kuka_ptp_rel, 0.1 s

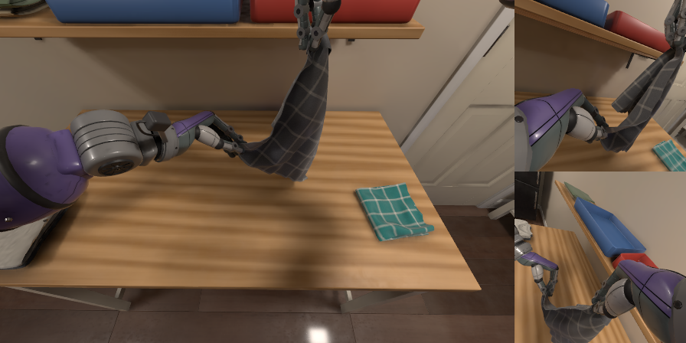R joints 114 36 -52 104 80 -94 26, 504 -76 1195, 0 0 -100, 79 62 0, 0, tips 13 39 125, 22 49 125, 5 51 126, -12 47 122. L joints 76 59 -63 129 45 -39 91, 468 39 1008, 0 -77 -64, -100 2 -3, 0, tips 15 -43 125, 23 -54 127, 3 -45 124, -13 -47 122. Torso joints 440. Base. Head 0 52. Camera 158 0 1317, 62 0 -78, 0 -100 0

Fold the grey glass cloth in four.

R: PTP_REL {A1 -0.15, A2 0.28, A3 -0.16, A4 0.22, A5 -0.65, A6 -0.08, A7 0.99}
L: PTP_REL {A1 2.75, A2 -0.33, A3 -0.38, A4 -0.29, A5 2.57, A6 -3.06, A7 -2.53}
